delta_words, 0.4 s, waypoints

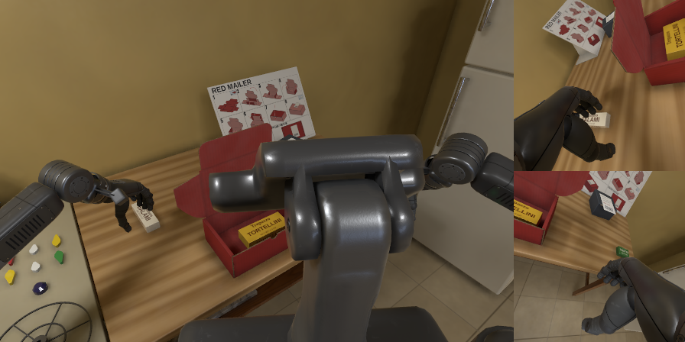R 321 505 552, 1 100 -7, -20 7 98, 74, tips 15 2 124, 22 91 125, 4 91 125, -13 92 122, -27 92 108. L -308 536 579, 3 100 6, -38 7 -92, 61, tips 15 -9 125, 21 -85 125, 4 -85 125, -13 -86 121, -28 -88 109. Base. Camera 1496, -1 57 82, 100 2 0

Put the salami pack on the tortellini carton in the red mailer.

R right 0 open 1t500500500i500500500m500500500r500500500l499502500 L left 48 down 11 away 89 cw 26 close 1t500500500i500500500m500500500r500500500l500500500 B500500500
